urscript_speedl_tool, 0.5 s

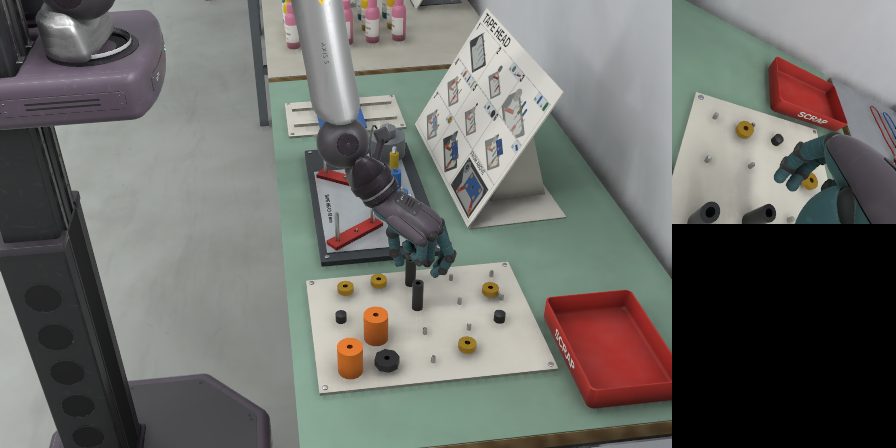R 103 758 970, 0 100 0, 94 0 -35, 44, tips 15 18 124, 24 76 125, 7 77 125, -10 40 66, -22 39 60. Base. Camera 845, -2 57 82, 100 3 0

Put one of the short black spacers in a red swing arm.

speedl(in_tool([-0.004, 0.001, 0.014, 0.00, -0.01, 0.01]), a=5)
rq_move(139)
set_thumb([0.000, 0.000, 0.000])
set_index([0.000, 0.000, 0.000])
set_middle([0.000, 0.000, 0.000])
set_ring([0.000, 0.000, 0.000])
set_little([0.000, 0.000, 0.000])
set_base([0.000, 0.000, 0.000])
